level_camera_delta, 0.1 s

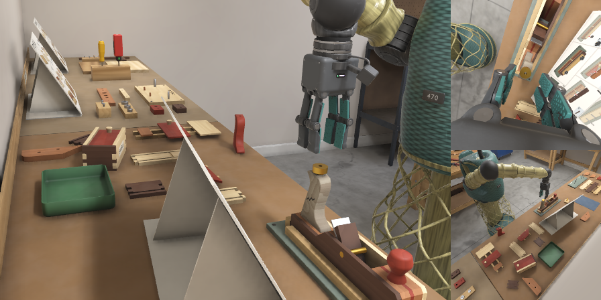R 182 247 771, 0 100 1, -88 0 -47, 47. Base. Camera 1324, 1 34 94, 100 -3 0

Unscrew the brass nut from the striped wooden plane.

R501502500499500500500 B500500500
